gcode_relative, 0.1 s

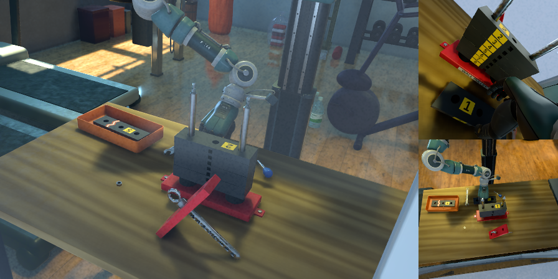R 358 -90 851, -2 -9 -100, 100 -9 -1, 66, tips 15 6 124, 21 87 126, 4 87 125, -12 88 122, -27 86 110. Base. Camera 1184 241 1395, -80 -35 -49, -44 90 7

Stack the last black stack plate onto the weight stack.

G91 G1 X-1.9 Y0.3 Z-3.8 A0.0 B0.0 C0.0 S66.5
